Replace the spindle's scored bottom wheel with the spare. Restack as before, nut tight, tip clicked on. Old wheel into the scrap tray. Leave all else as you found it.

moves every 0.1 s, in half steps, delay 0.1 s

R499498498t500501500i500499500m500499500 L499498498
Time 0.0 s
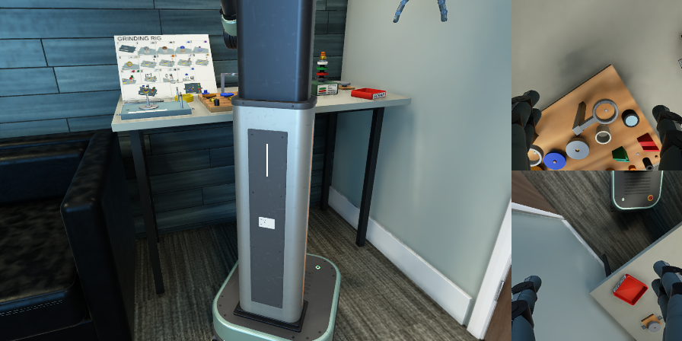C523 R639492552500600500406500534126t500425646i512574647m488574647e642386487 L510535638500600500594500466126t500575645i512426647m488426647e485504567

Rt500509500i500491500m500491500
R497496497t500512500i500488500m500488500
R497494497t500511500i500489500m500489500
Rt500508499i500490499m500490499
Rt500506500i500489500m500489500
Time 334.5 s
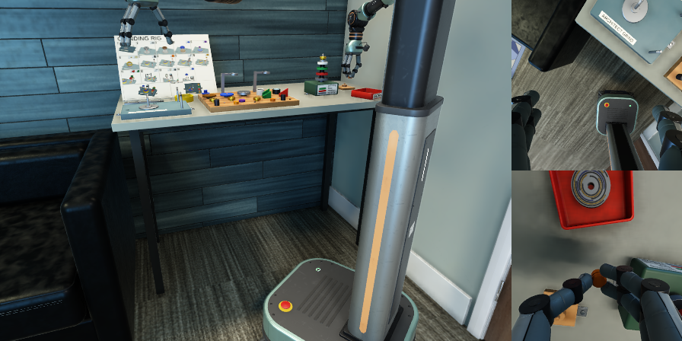C523 R610545640496600497414495449007t500487645i512512647m488512646e633454572 L422506502500600500563500578126t500575645i512426647m488426647e480474455

R438414517500506500500
R436420510499506502500
R429426501499504502500
R423432493500504500500
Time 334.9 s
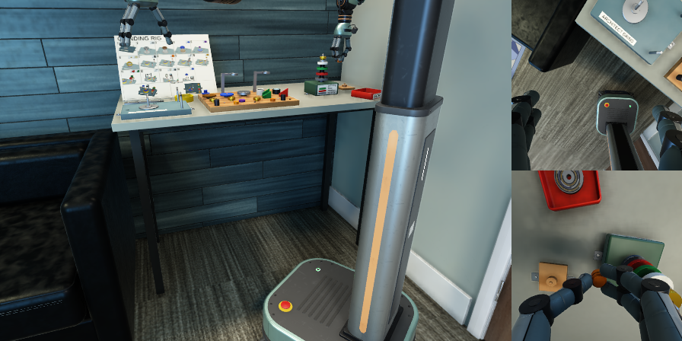C523 R597528644496600498412495452007t500487645i512512647m488512646e634447576 L422506502500600500563500578126t500575645i512426647m488426647e480474455

R421446485
R427460480500502500500
R449480482
R470496489499502502500
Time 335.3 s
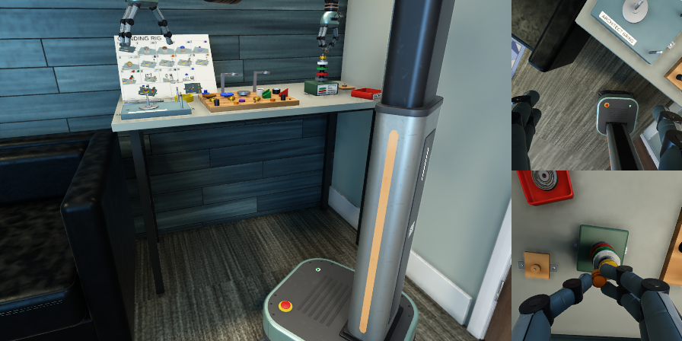C523 R581518641496600498412495454007t500487645i512512647m488512646e630449578 L422506502500600500563500578126t500575645i512426647m488426647e480474455

hold
R497500495
hold
hold
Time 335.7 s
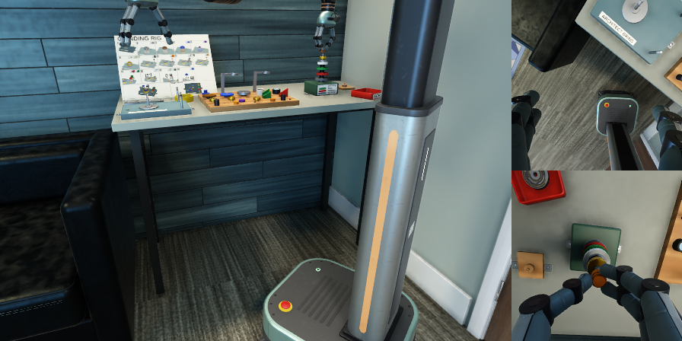C523 R578519641495600497411495455007t500487645i512512647m488512646e627451577 L422506502500600500563500578126t500575645i512426647m488426647e480474455

R501496496
hold
R501498496
R503504497
R503506497
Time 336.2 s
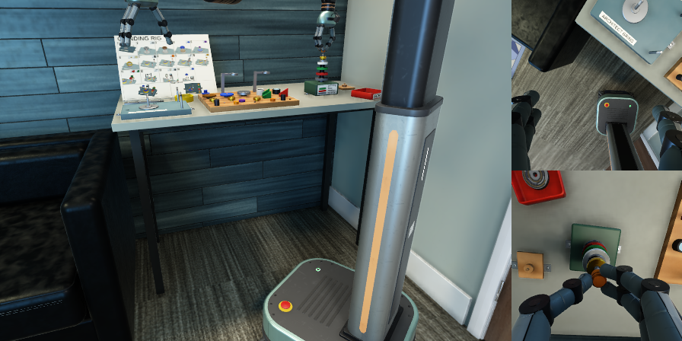C523 R578519641495600497411495454007t500487645i512512647m488512646e627451577 L422506502500600500563500578126t500575645i512426647m488426647e480474455

R501508496
R499508496
R499508496
R501504496502500499500
